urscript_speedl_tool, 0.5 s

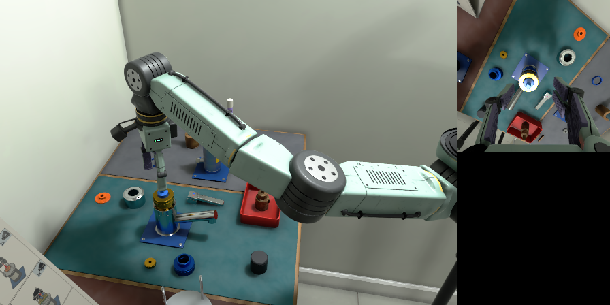R -162 583 682, -4 100 0, -38 -1 93, 71. Camera 1583, 0 61 79, 100 0 0

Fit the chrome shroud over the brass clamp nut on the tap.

speedl(in_tool([0.045, 0.140, 0.078, -0.06, 0.57, 0.28]), a=5)
rq_move(103)
